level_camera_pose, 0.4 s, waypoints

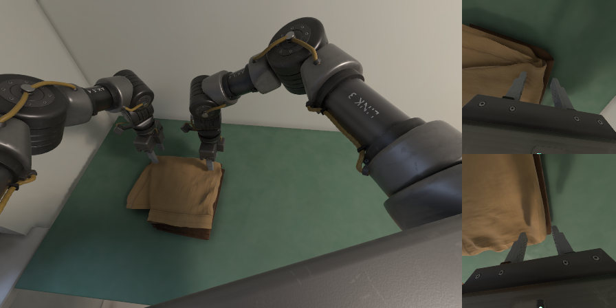R -66 614 428, -1 100 -2, 16 2 99, 49. L -268 614 460, 3 100 -3, 16 3 99, 49. Base. Head -14 53. Camera 691, 0 80 60, 100 0 0
R484653357499600498516502599049 L433654365503600497516503599049 B500500500 E500500

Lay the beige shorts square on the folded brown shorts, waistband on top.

R488646354496600501516500599049 L430645364506600501516498599049 B500500499 E501500
